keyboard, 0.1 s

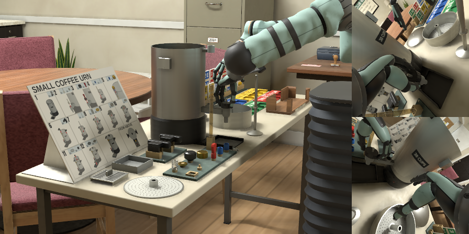R 197 353 1996, 0 100 0, -98 0 -21, 81, tips 13 -10 103, 18 89 104, 3 90 105. L 172 405 1829, 1 100 0, 64 0 -77, 33, tips 12 -18 105, 20 -63 105, 6 -63 105. Base. Camera 548, 0 24 97, 100 0 0

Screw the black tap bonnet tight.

L> d1 e6 x19 thumb 1 -10 -5 index 0 5 -1 middle 0 5 -2
